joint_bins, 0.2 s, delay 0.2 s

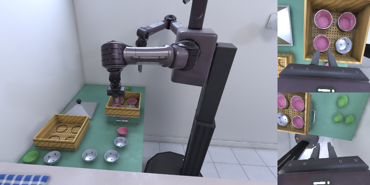R joints 121 52 -122 121 -74 12 125, 414 -226 287, 0 0 -100, 50 -87 0, 25. L joints 95 37 -118 104 -53 0 80, 463 104 163, 5 -21 -98, -97 -26 0, 26. Torso joints 848. Base. Camera 65 900 715, 26 -84 -47, -95 -32 3

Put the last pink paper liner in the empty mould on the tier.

128 128 128 128 128 129 128 59 122 136 117 135 128 114 123 59 127 128 128 128
